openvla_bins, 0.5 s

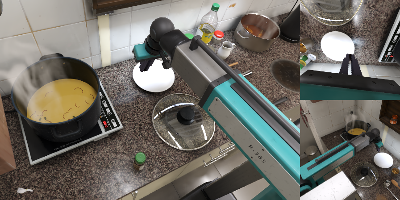R -25 -133 905, -23 28 93, -93 23 -30, 10. Camera 807, 12 -55 -83

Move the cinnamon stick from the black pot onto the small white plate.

162 135 201 126 147 154 18
